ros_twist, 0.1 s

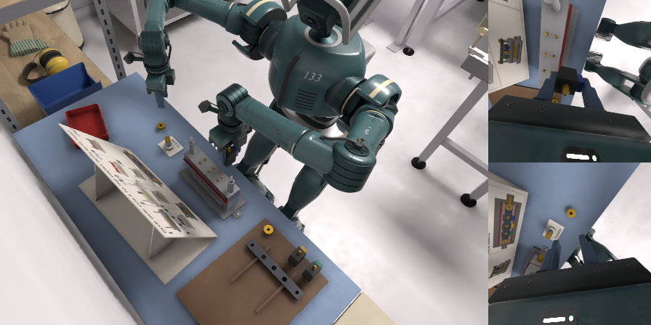R 390 -272 158, 1 0 -100, -72 -69 -1, 36. L 368 20 170, 1 0 -100, -100 -1 -1, 46. Base. Camera 759 438 984, -41 -38 -83, -74 67 6

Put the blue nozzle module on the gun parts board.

right_twist: {linear: {x: 0.000, y: 0.000, z: 0.000}, angular: {x: 0.00, y: 0.00, z: 0.00}}
right_gripper: {position: 0.036}
left_twist: {linear: {x: -0.085, y: 0.222, z: -0.055}, angular: {x: 0.00, y: 0.00, z: 0.00}}
left_gripper: {position: 0.040}
cmd_vel: {linear: {x: 0.000, y: 0.000}, angular: {z: 0.00}}
